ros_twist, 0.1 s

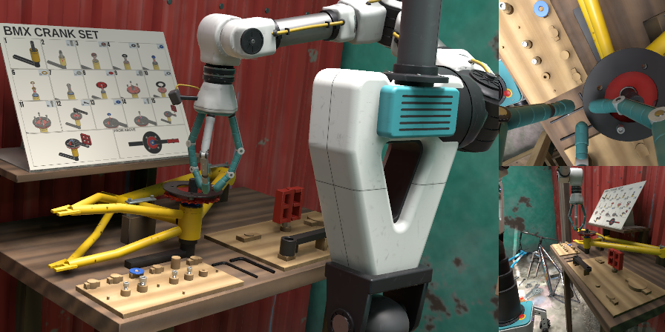R 488 -31 166, 0 0 -100, 67 -75 0, 20, tips 0 -16 200, 14 8 200, -14 8 199. Base. Camera -675 800 531, 76 -61 -22, -60 -79 11

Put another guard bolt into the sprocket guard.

twist: {linear: {x: -0.073, y: 0.070, z: -0.036}, angular: {x: 0.00, y: 0.00, z: 1.71}}
gripper: {position: 0.019}
thumb: {thumb_x: 0.000, thumb_y: 0.000, thumb_z: 0.000}
index: {index_x: 0.000, index_y: 0.000, index_z: 0.000}
middle: {middle_x: 0.000, middle_y: 0.000, middle_z: 0.000}
cmd_vel: {linear: {x: 0.000, y: 0.000}, angular: {z: 0.00}}
